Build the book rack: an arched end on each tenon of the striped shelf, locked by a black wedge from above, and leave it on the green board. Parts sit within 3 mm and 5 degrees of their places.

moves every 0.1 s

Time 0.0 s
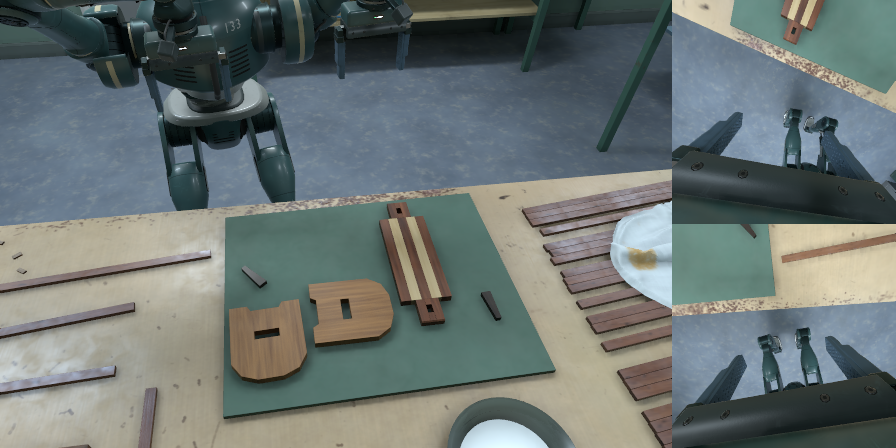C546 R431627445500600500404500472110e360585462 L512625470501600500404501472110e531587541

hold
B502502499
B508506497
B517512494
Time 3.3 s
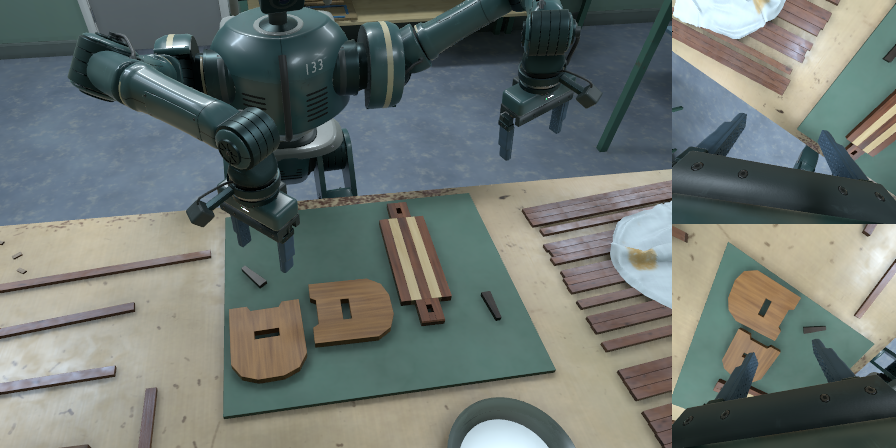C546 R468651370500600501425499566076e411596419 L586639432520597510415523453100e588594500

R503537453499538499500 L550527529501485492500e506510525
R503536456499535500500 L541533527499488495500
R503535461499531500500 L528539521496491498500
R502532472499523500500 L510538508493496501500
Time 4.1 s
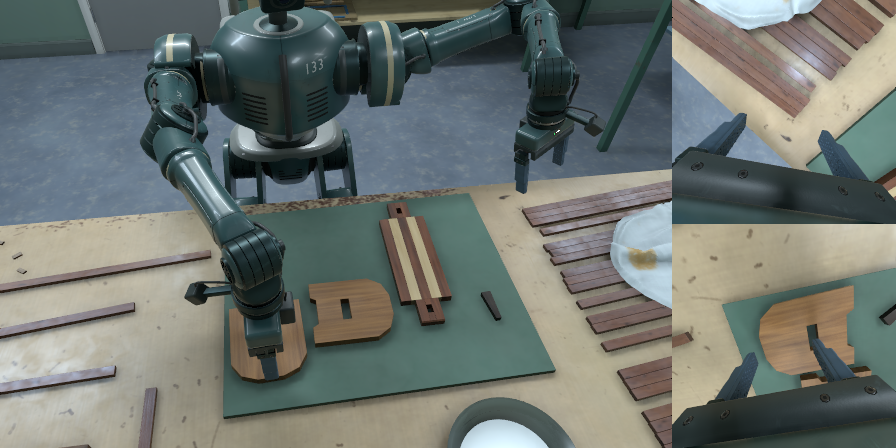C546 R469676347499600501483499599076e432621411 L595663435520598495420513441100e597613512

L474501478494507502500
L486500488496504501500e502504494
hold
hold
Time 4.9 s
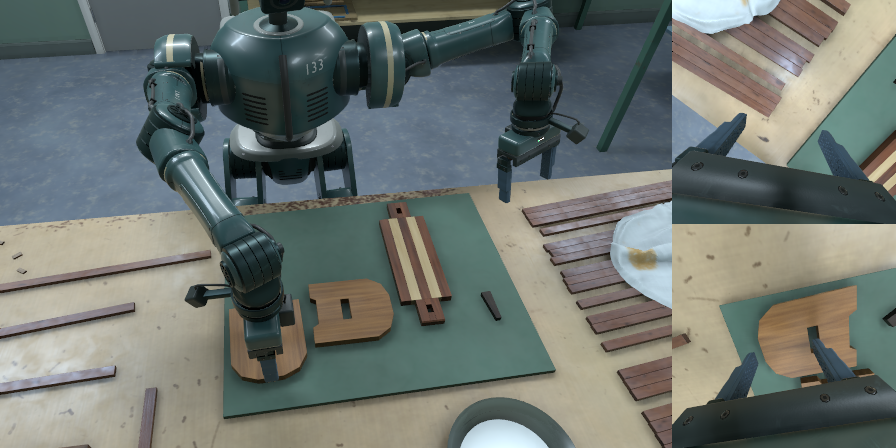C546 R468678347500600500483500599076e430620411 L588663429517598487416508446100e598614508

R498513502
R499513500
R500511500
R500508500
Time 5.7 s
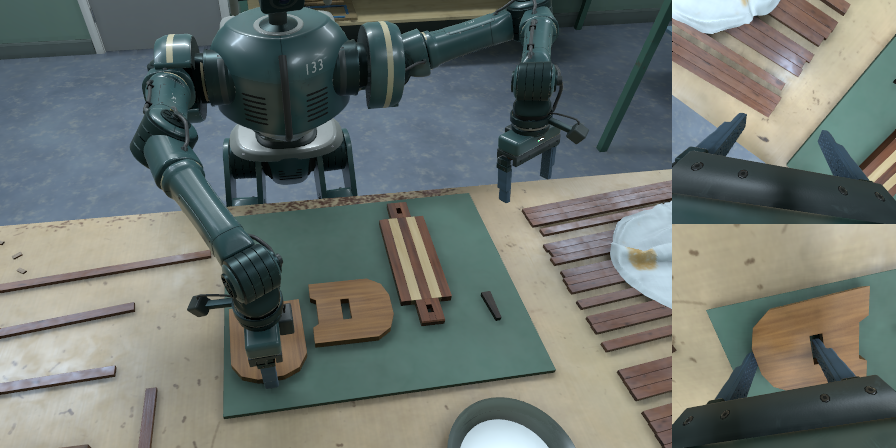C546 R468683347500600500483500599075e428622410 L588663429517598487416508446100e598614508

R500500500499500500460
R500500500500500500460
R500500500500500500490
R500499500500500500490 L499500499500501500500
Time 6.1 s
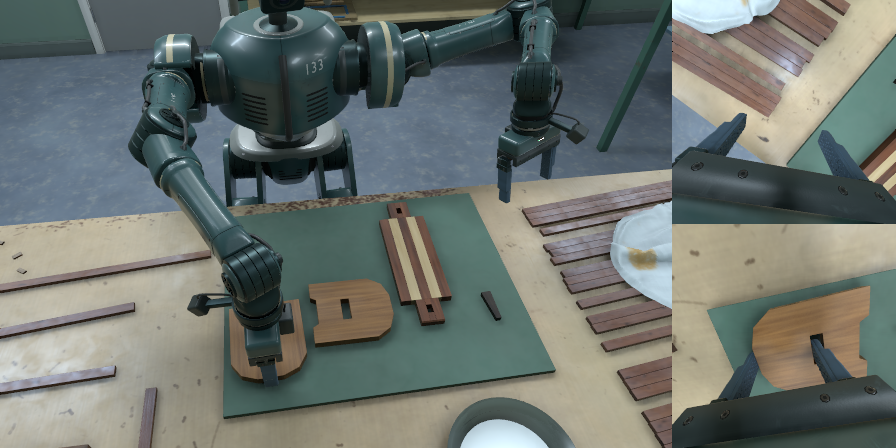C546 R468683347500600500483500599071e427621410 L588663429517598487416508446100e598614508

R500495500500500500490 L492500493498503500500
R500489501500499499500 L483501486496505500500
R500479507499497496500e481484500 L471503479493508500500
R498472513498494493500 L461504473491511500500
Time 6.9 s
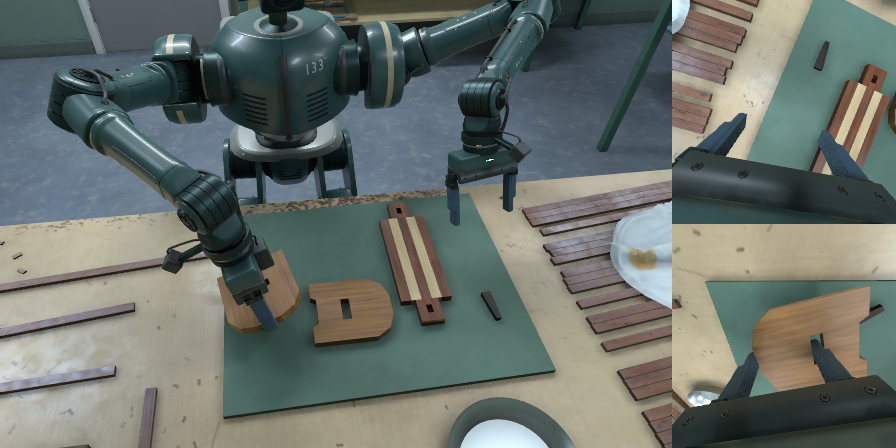C546 R467665362529595494464517592071e399606414 L561666411512592464405501470100e593602496

R496469548492480475500 L460505475491512499500
R497471548489480474500 L462504477491511499500
R501477544485481474500 L469503482493509499500
R504486539481483474500e449524525 L479502487495506499500
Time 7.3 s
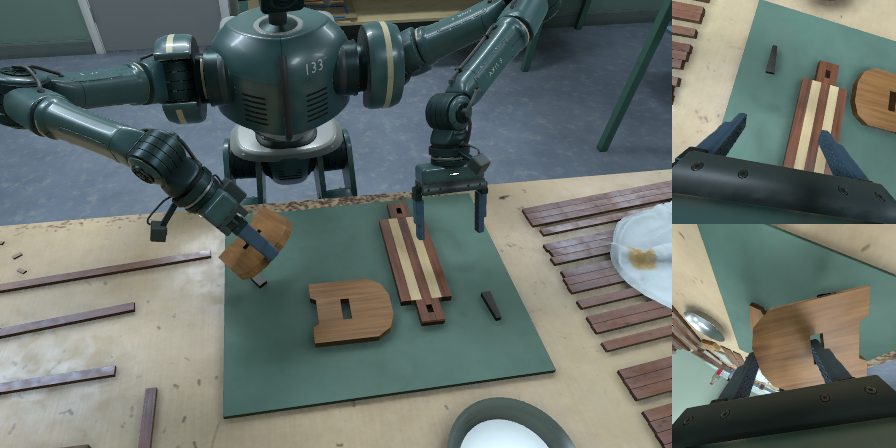C546 R467654382566575489453551572071e369611425 L546668402508588453401500485100e587595484

R506492534478486475500 L488501492497504500500
R508495532475488475500 L495501497498502500500
R509496531474489475500
R507496528477490477500
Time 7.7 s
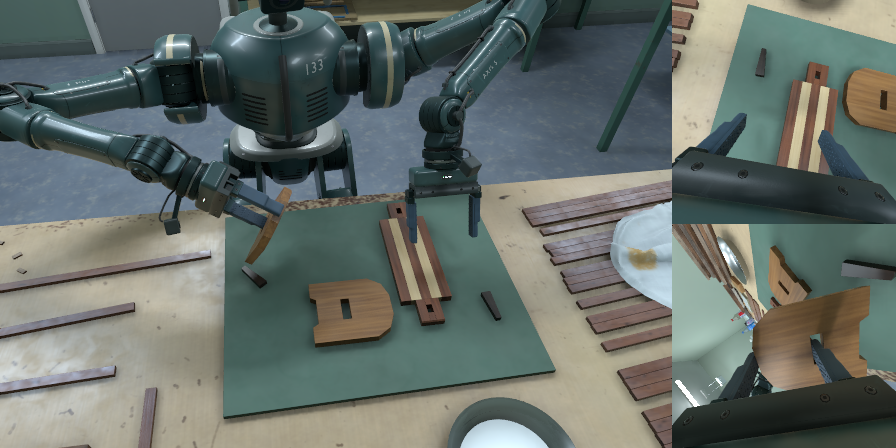C546 R471651397590539481469588537071e353624434 L544669401507586450401500487100e586594482

R506496526480491479500
R505498522483493483500
R503500517486495487500
R503501514489495489500
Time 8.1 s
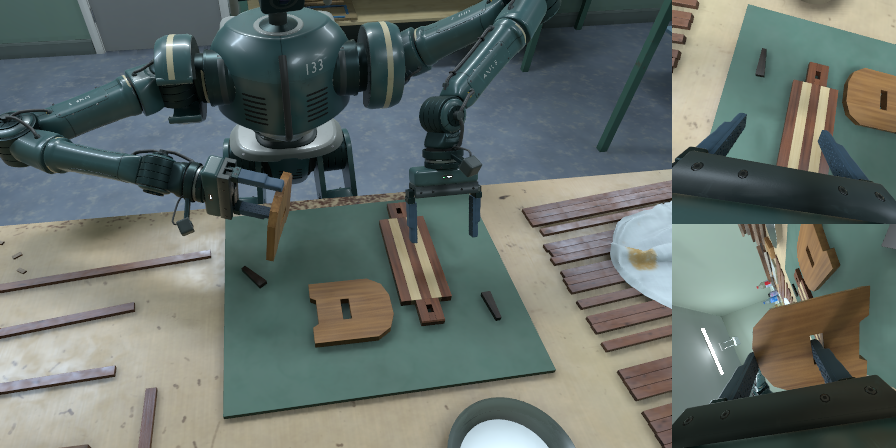C546 R472651405598513484489599512071e348641439 L544669401507586450401500487100e586594482

R503503513490495490500
R502508510491497492500
R501512507493498494500
R500511504497499496500
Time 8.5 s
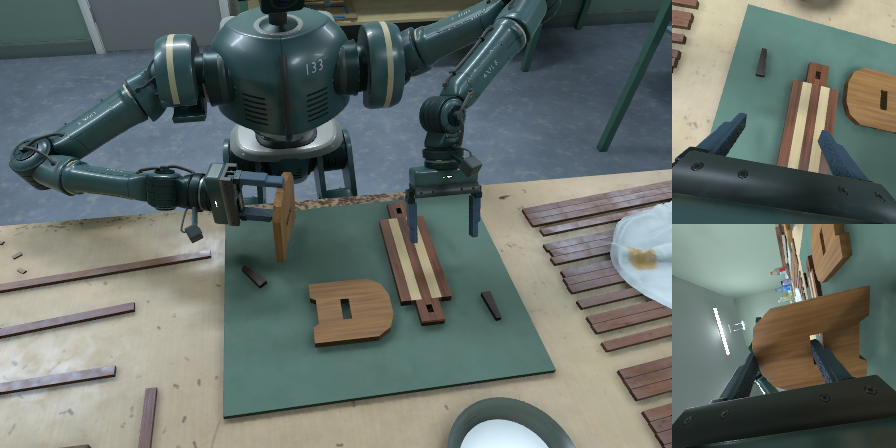C546 R473655409599501488500600500071e349659443 L544669401507586450401500487100e586594482

R500508501
hold
hold
hold
R499501501499500500500
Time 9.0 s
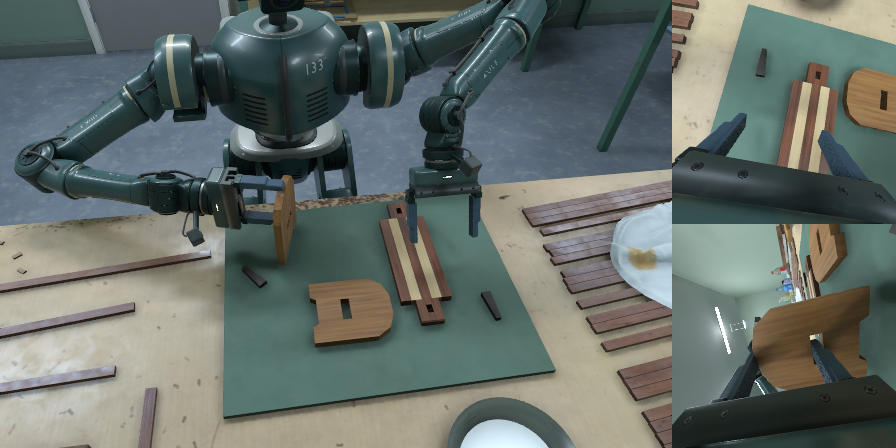C546 R473656410599500488500600501071e350662444 L544669401507586450401500487100e586594482

R499503501
R499504501
R499504501e501510505
R500504500500500499500e502510504
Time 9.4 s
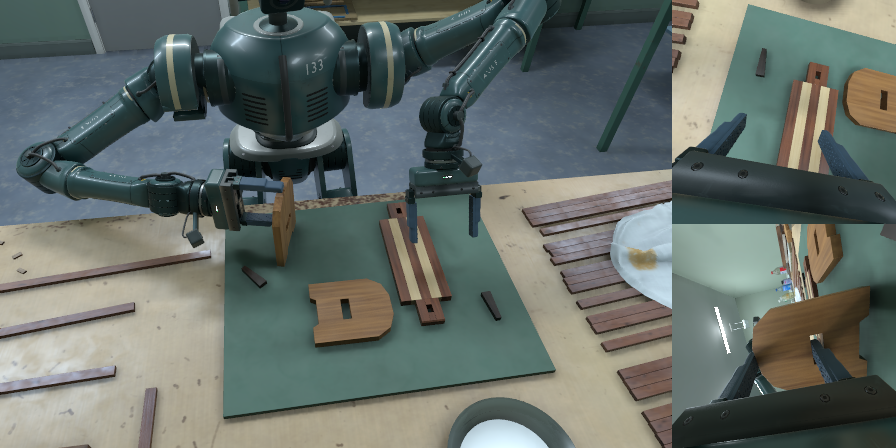C546 R473658410599500488500600500071e350665445 L544669401507587450401500487100e586594482

R500505500e502506502
R500505500e501505502
R500500500
hold
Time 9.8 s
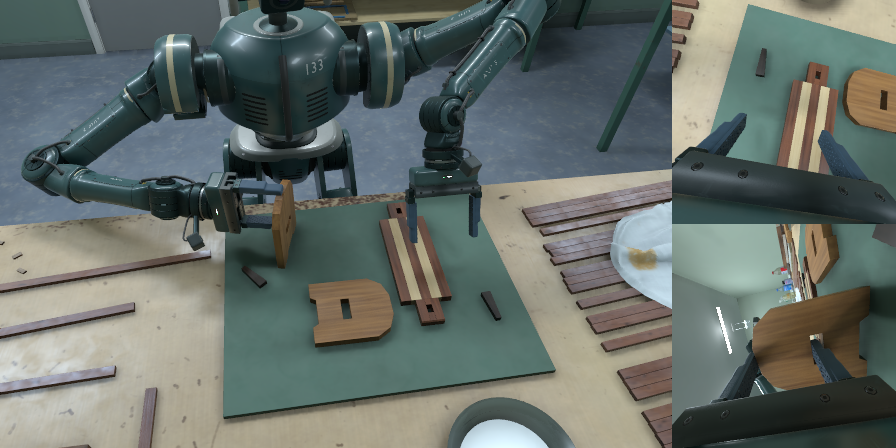C546 R473659410599499488501600500071e350667446 L544669401507586450401500487100e586594482

hold
hold
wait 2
R500500501500500500510
R500500501500500500505
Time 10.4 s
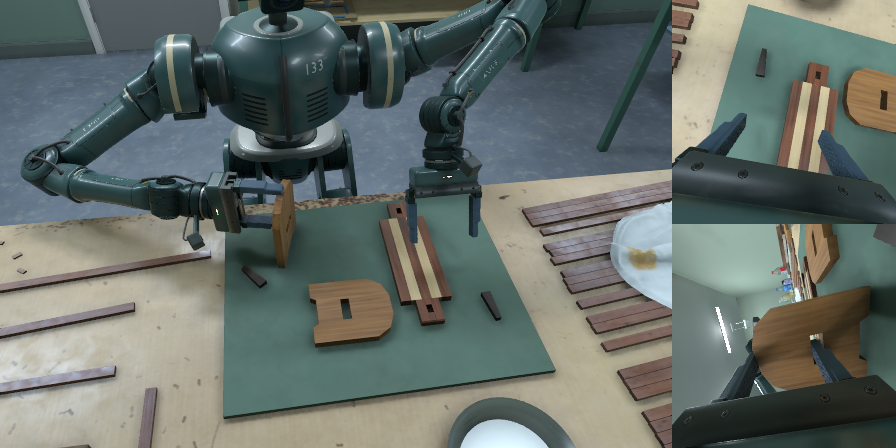C546 R473659410599499488501600500075e350666446 L544669401507586450401500487100e586594482

hold
R498500500 L496500499
R496500500 L489500498
R493500501500500502500 L481502497
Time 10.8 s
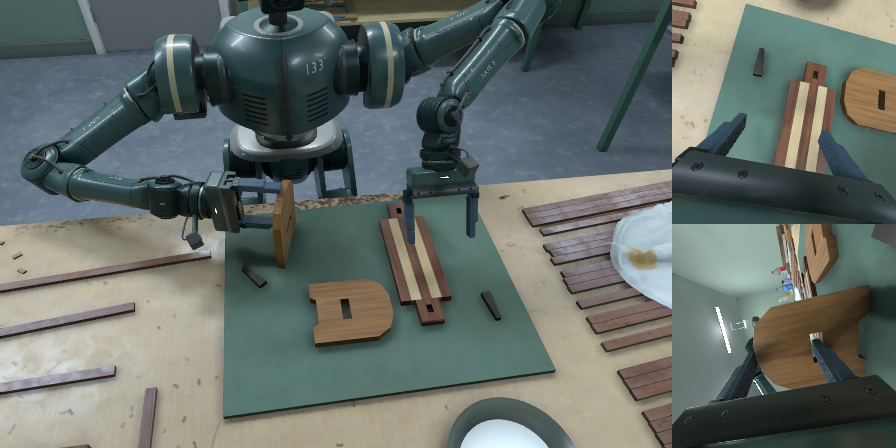C546 R472659410599499488501600500076e349666447 L542669400507586450401500487100e584593480

R490498501500500505500e492486504 L476505497e487493479
R492497502501500510500e491475498 L478508497e492501479
R496496502502499515500e494464490 L485510498e498507483
R498495501502499518500e498462487 L491510499e501509487
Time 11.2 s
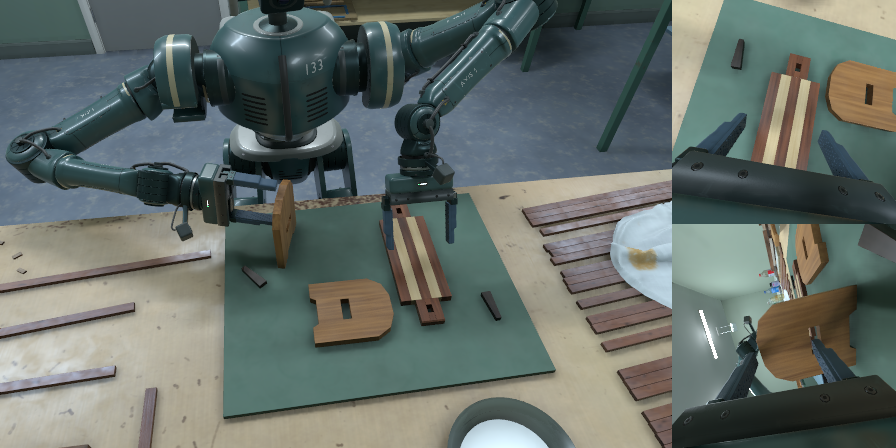C546 R469658411598514489486599501076e346656446 L533672399507587450401500487100e581592472

R499494501502500522500e504465482 L494508499e502509491
R500494500503500527500 L498507500e503509495
R501493499504501530500 L500505500e503506498
R501493499504501532500 Le502503499
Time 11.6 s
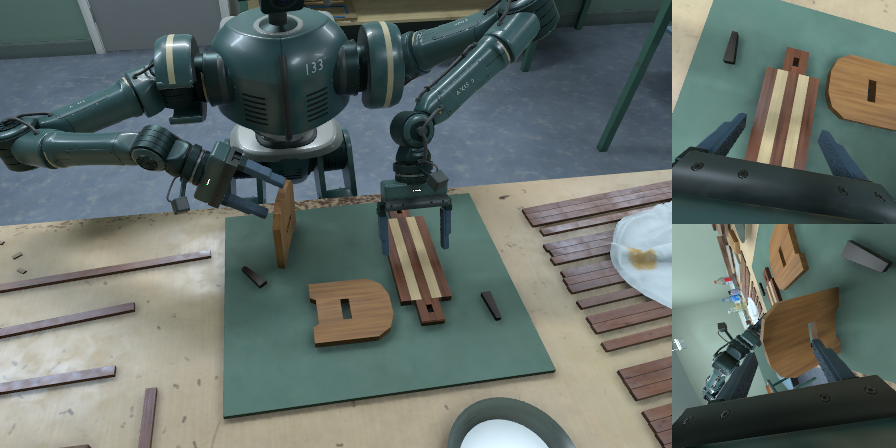C546 R469655411586550490450586505076e351642435 L532675399507586450401500487100e582596469

R501496500504501534500 L500500500
R503501500504500535500
R504505500504500535500
R504508500503500535500
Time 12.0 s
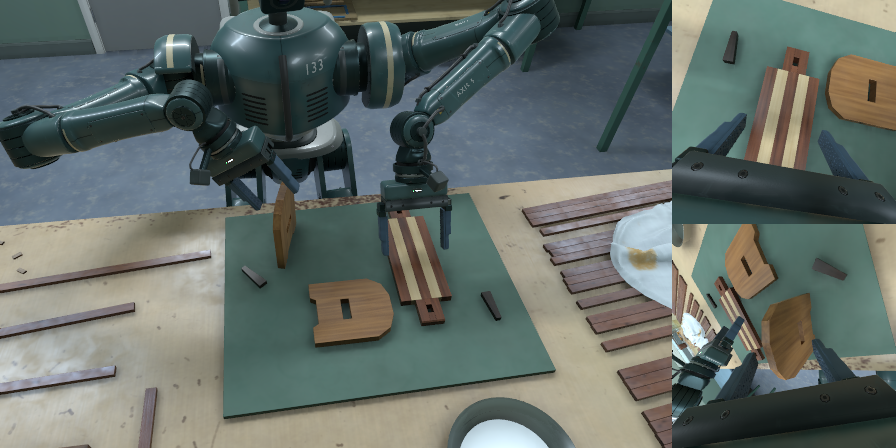C546 R470655410550587494414550510076e371626419 L532675399507586450401500487100e582596469

R503509500503500533500
R503507500503500529500
R503505500503500523500
R502503500502500516500e529486497
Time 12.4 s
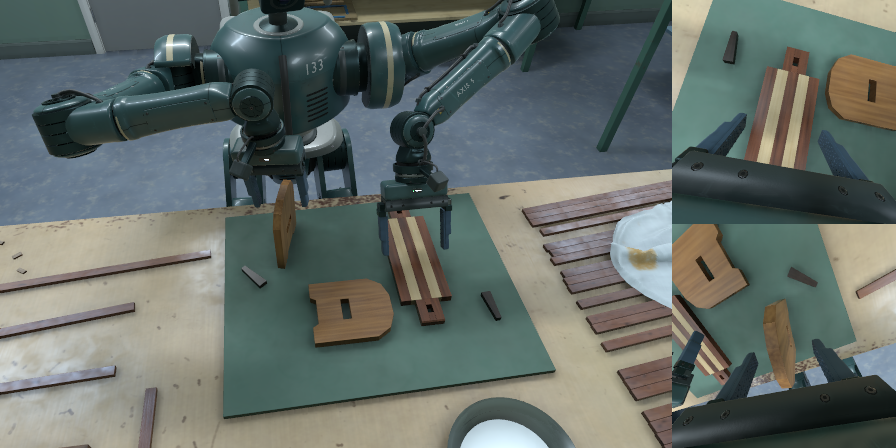C546 R471657410508600499401508512076e393616412 L532675399507586450401500487100e582596469

R500502500500500508500
hold
R500500500500500500500
hold
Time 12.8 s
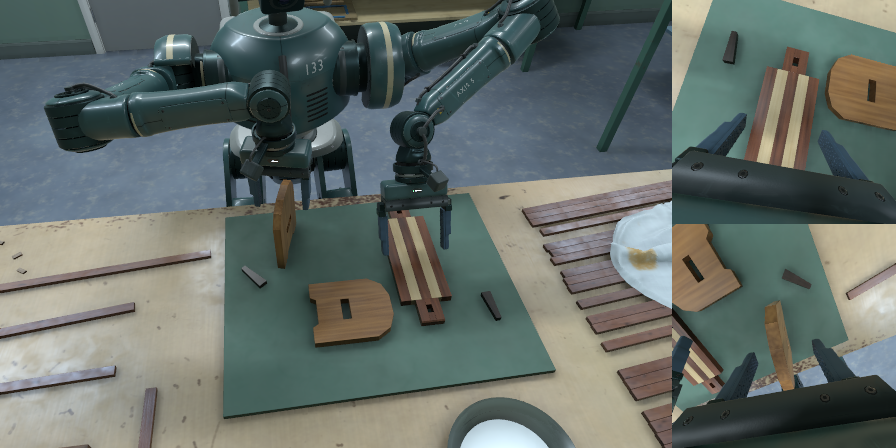C546 R471658410501600499401501512076e397613412 L532675399507586450401500487100e582596469

hold
hold
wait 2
R501506499501500501460 L500505503
R502512497501501501460 L499509506
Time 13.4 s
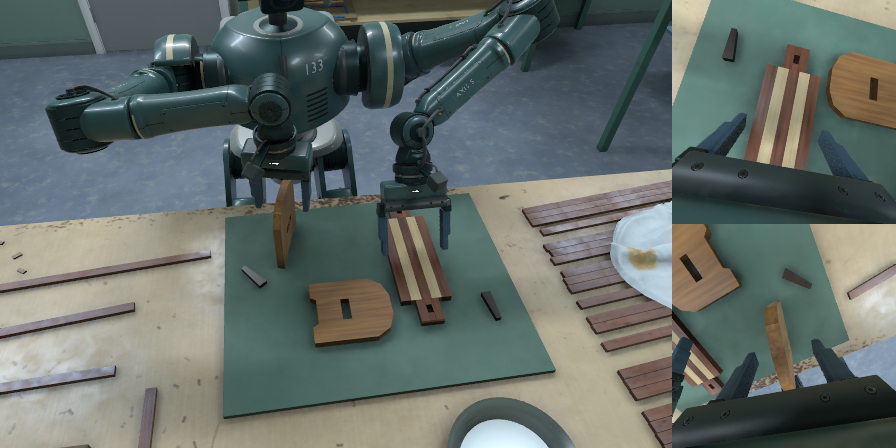C546 R472660410500600500401500512070e398614412 L532676400506587450401500487100e582596469

R502513497500501500460 L499512504
R500510499500500500460 L500513501
R500505500500500500460 L500511501
R500502500500500500460 L500507500
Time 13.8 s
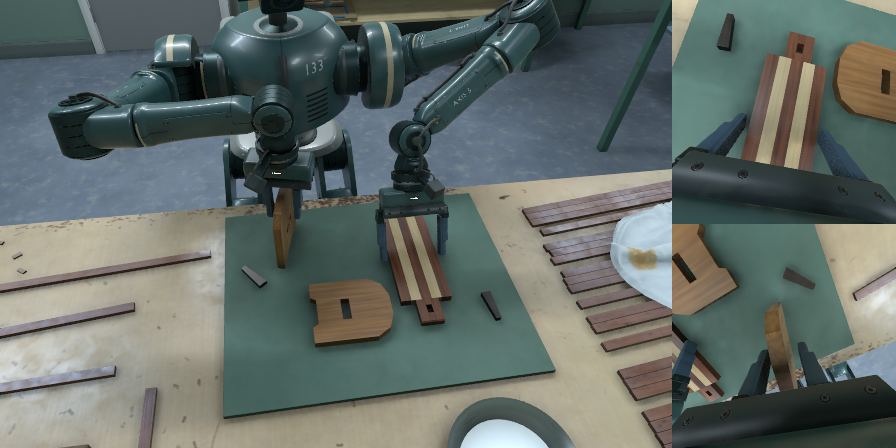C546 R472663409500600500401500513039e398616411 L531681401506587450401500487100e582598467

R500500500500500500461 L500503500
hold
hold
hold
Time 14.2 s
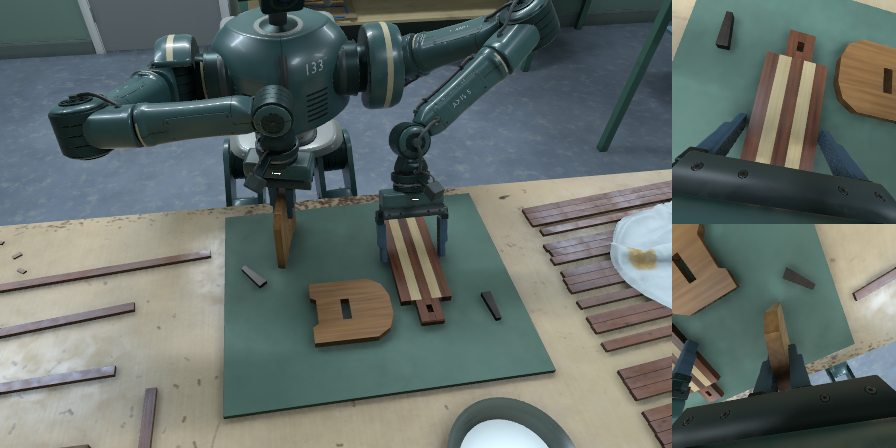C546 R472663409500600500401500513014e398616411 L531682401506586450401500487100e582598466

R500497500
R500494501500499500500
R500491502500494500500
R501489504500489500500
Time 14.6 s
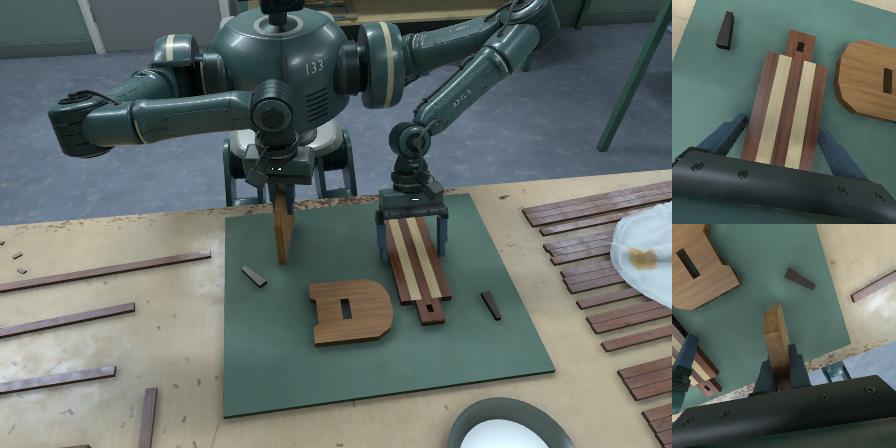C546 R472660410500600501400500506014e398615411 L531682401506586450401500487100e582598466

R501490505499486500500
R501493505499486500500
R501496504500488500500
R501499503500492500500
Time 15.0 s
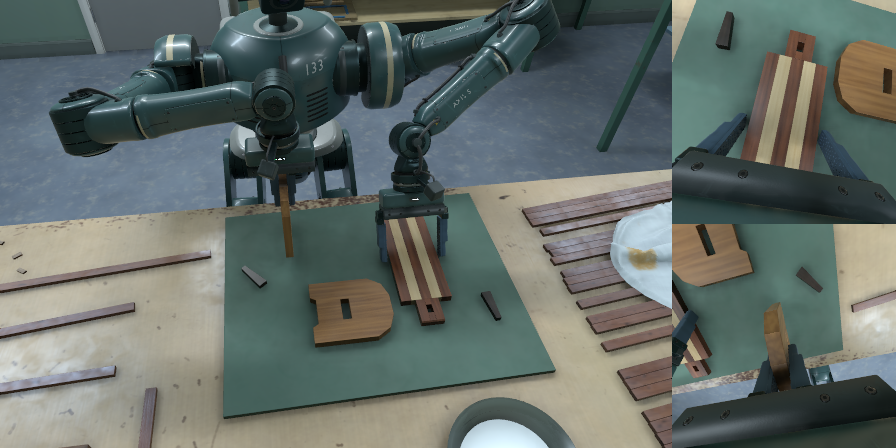C546 R472658412500600500401500489014e399615411 L531682401506586450401500487100e582598466

hold
hold
hold
L500500500501500500460
L500500500501500500460
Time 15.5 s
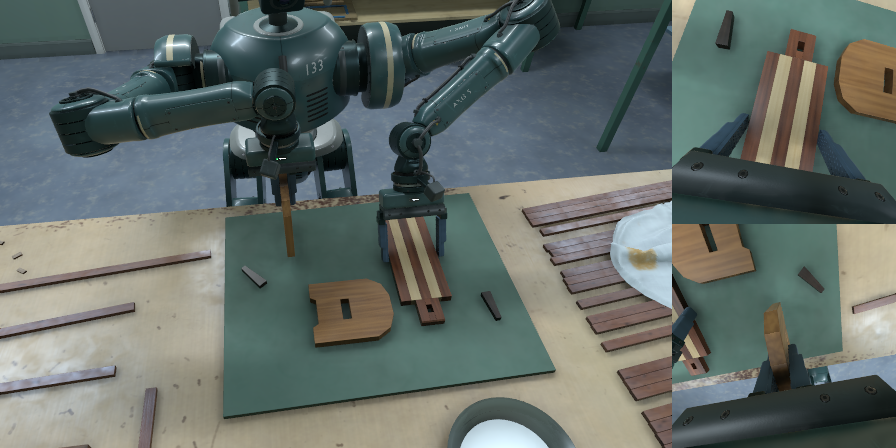C546 R472658412500600500401500486014e399615411 L531682401506587451401500487091e582598466

L500500500500500500460
L500500500499500500490
L500498500499500500490
L500493500500500500490
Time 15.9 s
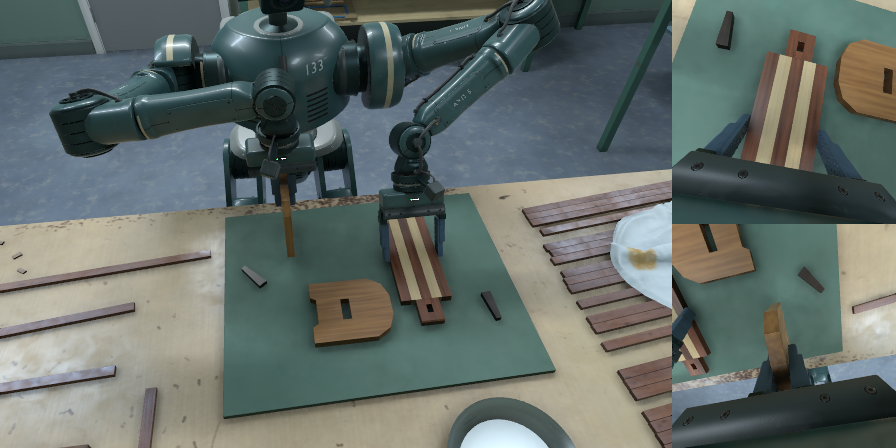C546 R472658412500600500401500486014e399615411 L531682401506587451401500487090e582598466

L499486500500502500500
L498479501500505500500
L496476504499513500500
L493479508499522500500
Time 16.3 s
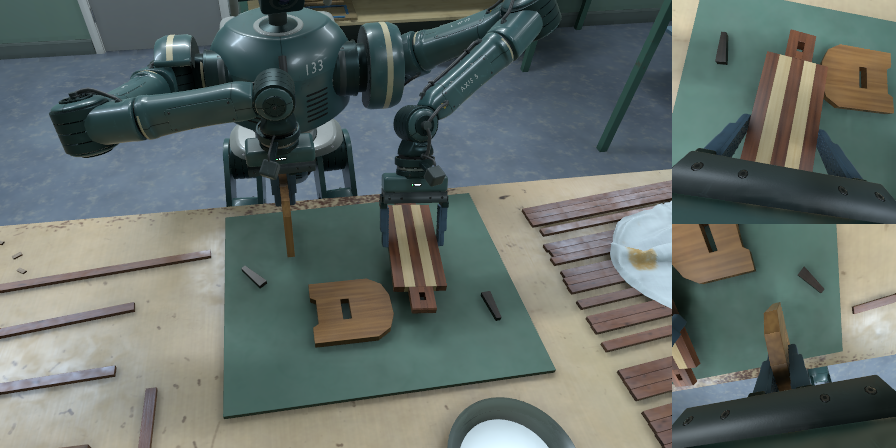C546 R472658412500600500401500486014e399615411 L531674401501587450400500498090e584596472

L490485511500531500500
L487489513500538500500
L486491515500541500500e520526518
L487492517499543500500
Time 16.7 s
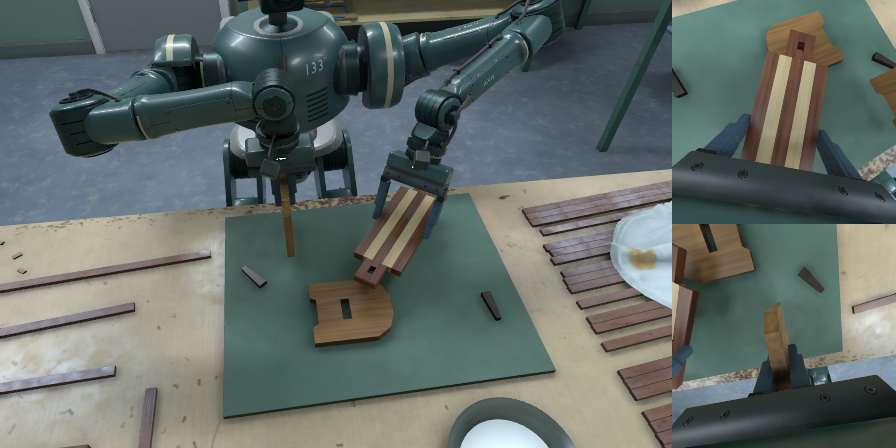C546 R472658412500600500401500486014e399615411 L525668408472587459417500556090e592604482

L488492518499543500500
L488492519499543500500
L487492519500540500500
L487493516500534501500
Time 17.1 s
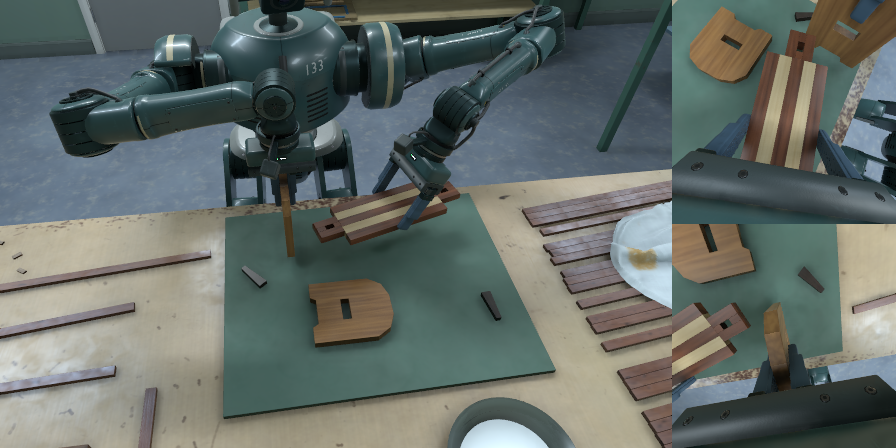C546 R472658412500600500401500486014e399615411 L519665416453586483465499594090e595611483

L486494512499526501500
L486496506499516500500
L489498502500508500500
L493500500
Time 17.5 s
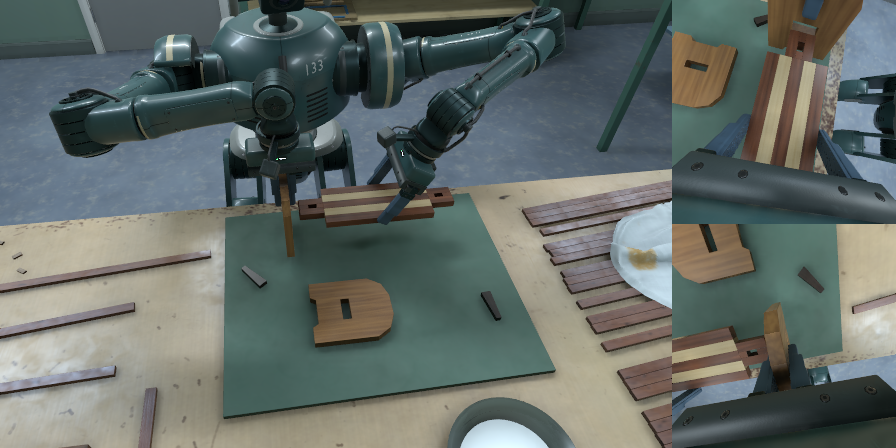C546 R472658412500600500401500486014e399615411 L514664419450586494486499599090e593610478

L496500500
L498499500
hold
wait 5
L499499500
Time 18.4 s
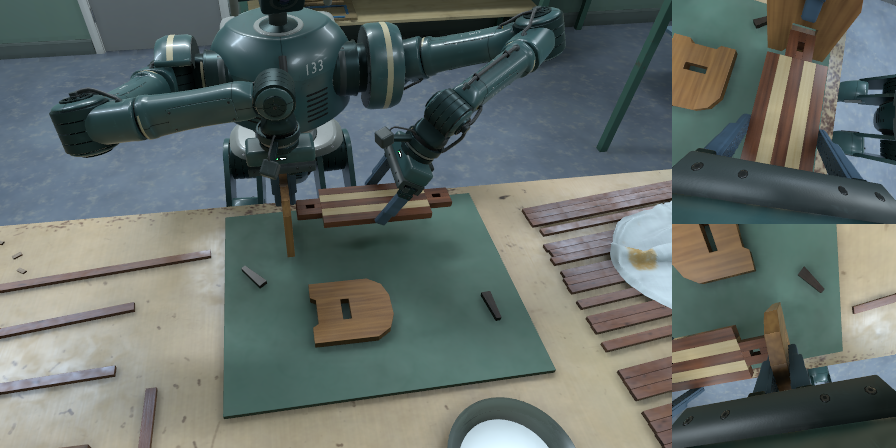C546 R472658412500600500401500486014e399615411 L513664419450586493486499599090e593609477

L497499500499500499500
L496500501
L496500501
L496500500500500499500
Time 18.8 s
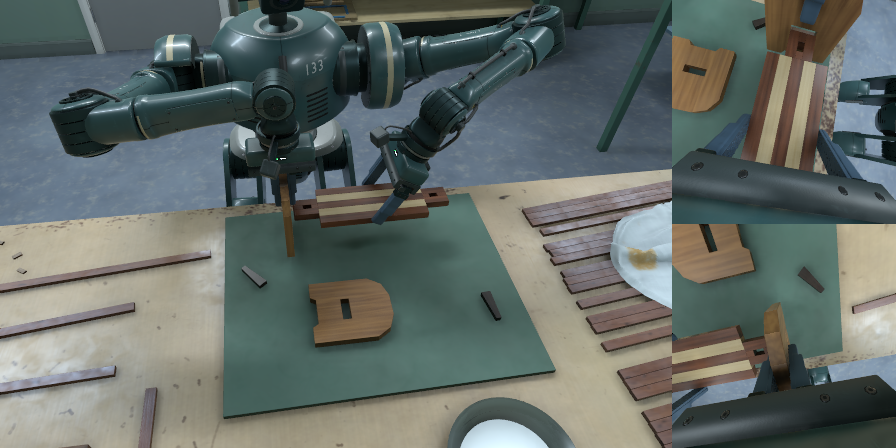C546 R472658412500600500401500486014e399615411 L512664419451587493486500599090e592608476

L495499500
L495499500
L496499500
L496500499
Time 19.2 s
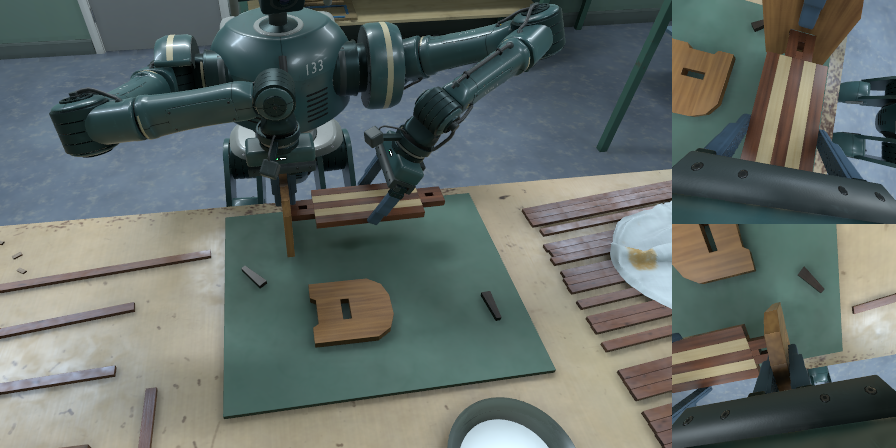C546 R472658412500600500401500486014e399615411 L510664419451587493486501599090e591607475

L495500499
L495499499
R503500500 L495499500
R504500501 L495499500
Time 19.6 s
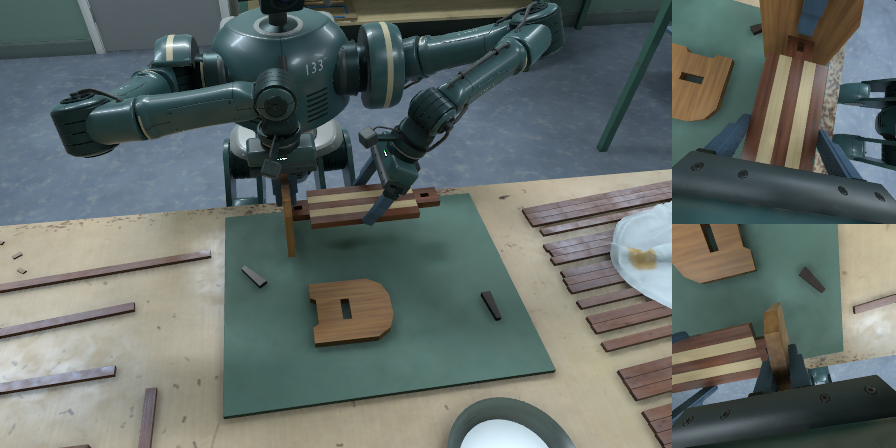C546 R473658412500600500401500486014e399615411 L507664418451587493486500599090e590606473

R505499501 L495500499
R505499501 L495499499
R505499501 L495499499
R504499501 L495499499
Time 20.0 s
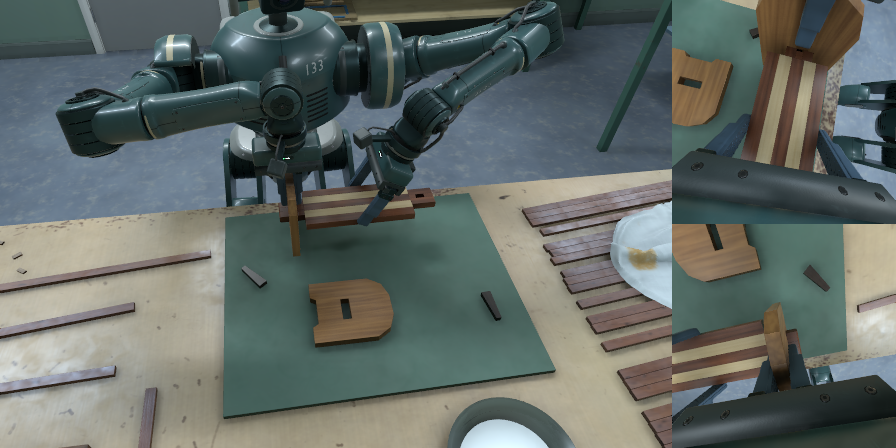C546 R475658412500600500401500486014e402615411 L505664418451587493486500599090e588605471

R504500500 L495499499
R504500501 L495499499
R505500501 L495499500
R504499501 L496499500
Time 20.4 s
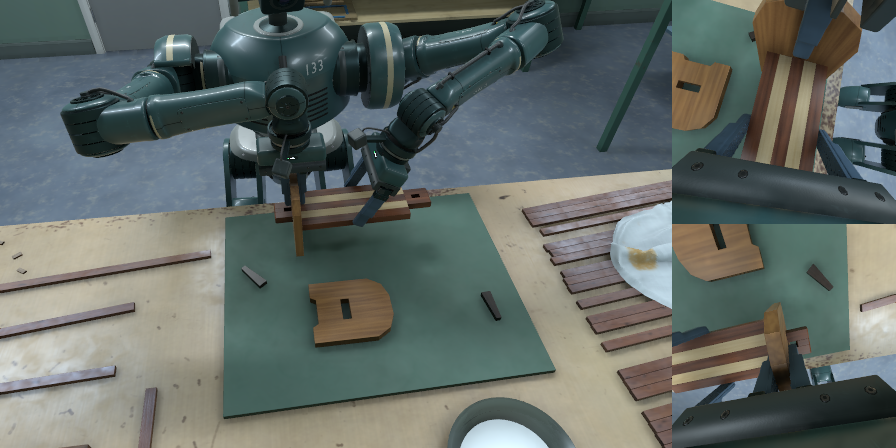C546 R477658413499600500401499486014e404614411 L503664418452587493486500599090e587603470

L497499500
hold
hold
L497500500500500501510
hold
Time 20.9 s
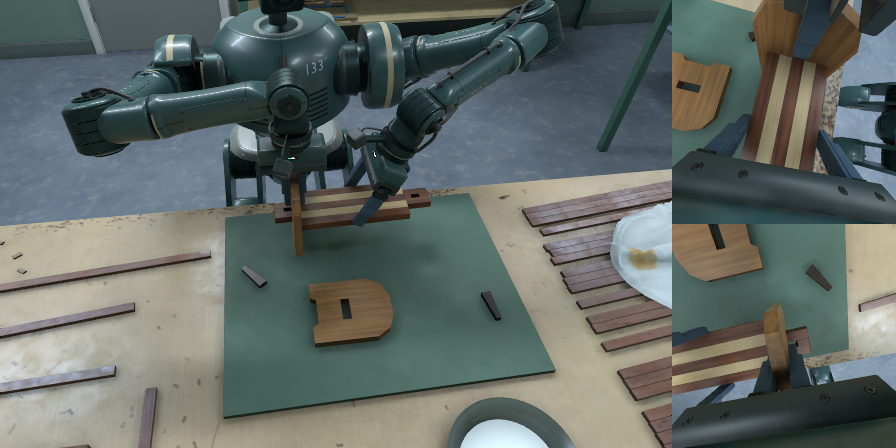C546 R477658413498600499401498486014e404614411 L503664418452587493486500599090e587603469

L498500500
hold
L501497500
L500492500
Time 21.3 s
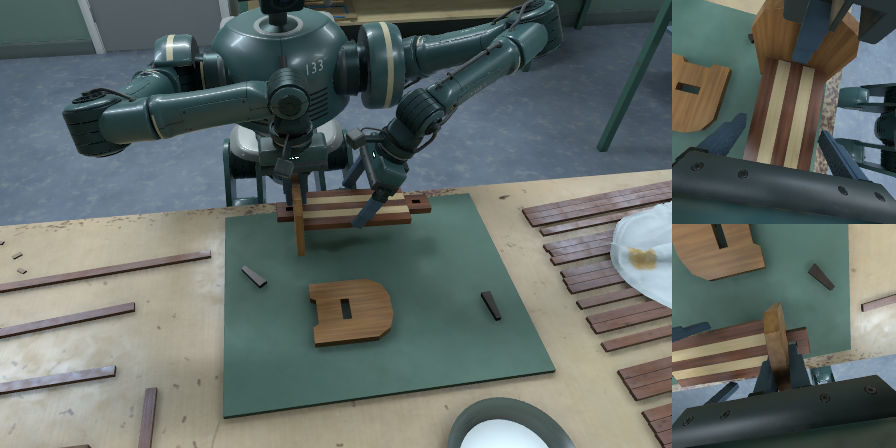C546 R477658413499600500401499486014e404614411 L503663418451587493486500599100e587603469

L502483499498500500500
L506472496496499499500
L515465490491498498500
L526462482484497496500e510500522
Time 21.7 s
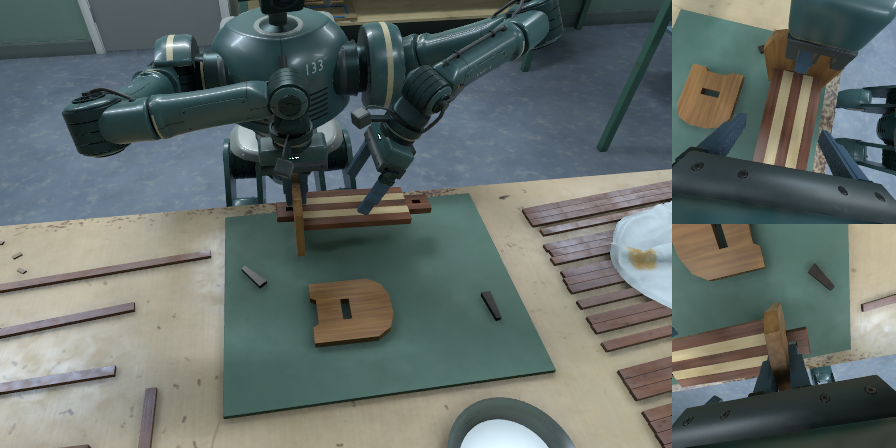C546 R477658413499600500401499486014e404614411 L505654416452587488485505599100e587601474

L536461475478496495500
L543461471474495494500
L546461469472495493500
L546460468472494493500
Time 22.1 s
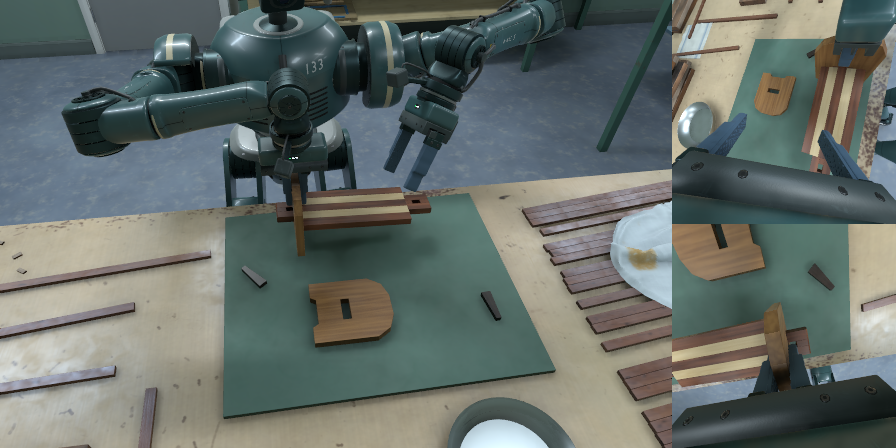C546 R477658413499600500401499486014e404614411 L524635403462578451480545587100e593604486

L546459468472494493500
L547458469472494492500
L547458470472494493500
L546458471472495493500
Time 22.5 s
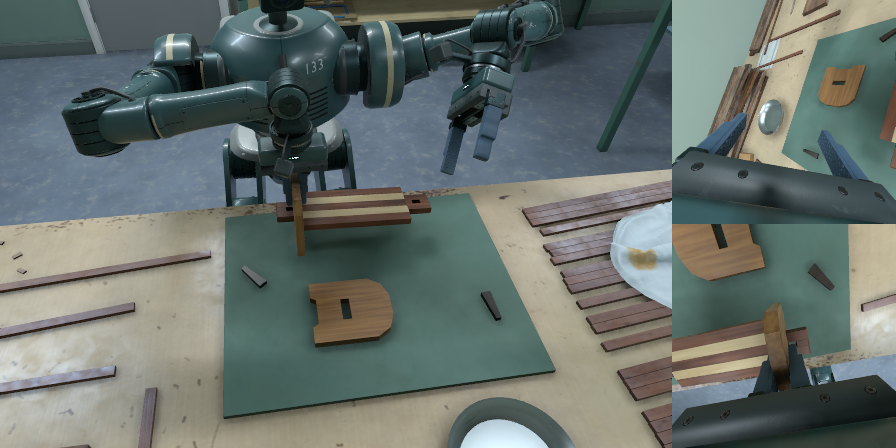C546 R477658413499600500401499486014e404614411 L542618391473557423480575563100e597610493

L546457472471495493500
L547457474471494492500e505516504
L548460481472494489500
L549464492472493485500
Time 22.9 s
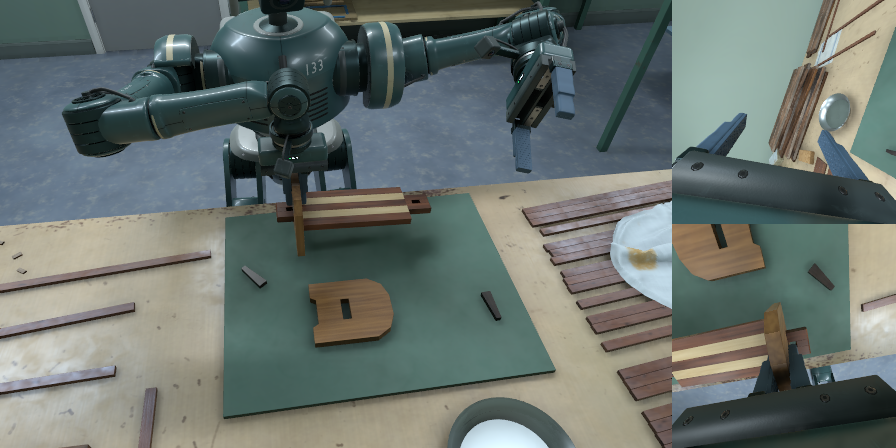C546 R477658413499600500401499486014e404614411 L565597378486517402490598518100e599617496

L552468505472492480500
L555473518473491474500
L555475526473490470500
L554475529473489469500
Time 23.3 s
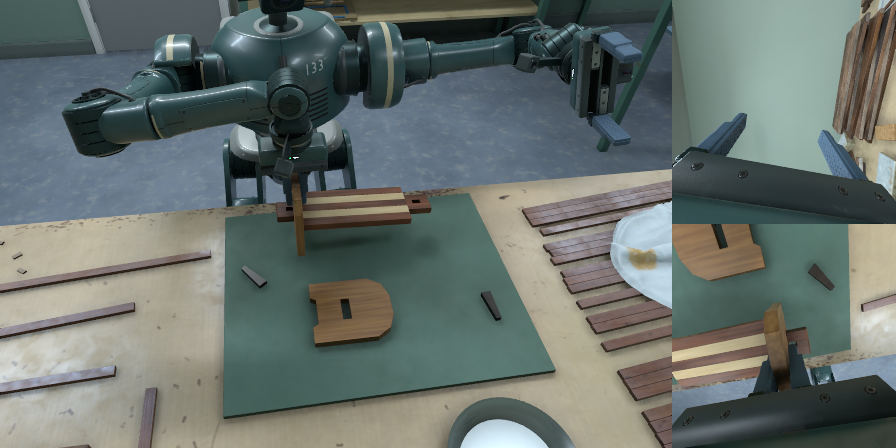C546 R477658413499600500401499486014e404614411 L585586382496482402521596482100e602630504

L544482524478490475500
L524491514487495486500
L509495507494498493500
L506496505496498495500
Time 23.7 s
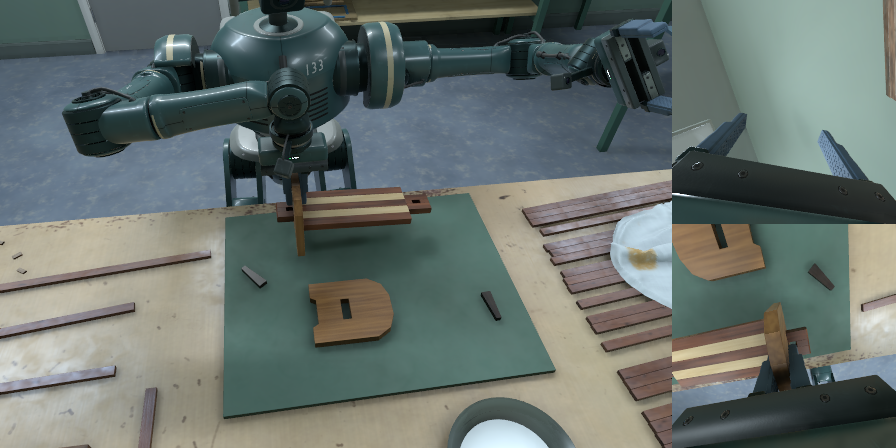C546 R477658413499600500401499486014e404614411 L601579391497457410552576462100e602637508

Re499499500 L506497505496498495500e500509498
Re499498500 L506498503496499496500e500511496
Re499500500 L505497504495499495500e500512495
L505498503496499495500
